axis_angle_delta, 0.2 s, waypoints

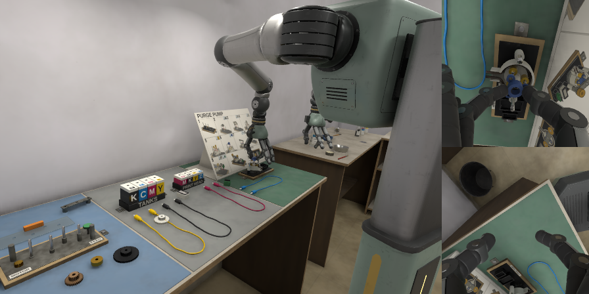R 462 -313 147, 1 0 -100, -98 18 -1, 50, tips 0 -35 145, 23 103 129, 0 33 147, -23 101 131. L 527 -31 89, 0 0 -100, 92 39 0, 15, tips 0 17 145, 23 -84 143, 0 -16 146, -23 -79 145. Base. Camera -362 702 427, 82 -51 -26, -51 -86 7

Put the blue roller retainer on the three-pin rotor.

right position: 0.0 0.0 0.0; rotation: 0.93 0.12 -0.36 0.1; gripper: 5.0; thumb: 0.0 0.0 0.0; index: 0.0 0.0 0.0; middle: 0.0 -0.1 0.0; ring: 0.0 0.1 -0.1
left position: 0.0 0.1 0.1; rotation: 0.41 -0.60 -0.69 3.4; gripper: 0.1; thumb: 0.0 -0.6 -0.1; index: 0.0 -0.4 -0.3; middle: 0.0 0.9 -0.3; ring: 0.0 0.0 0.0
base: 0.0 0.0 0.0
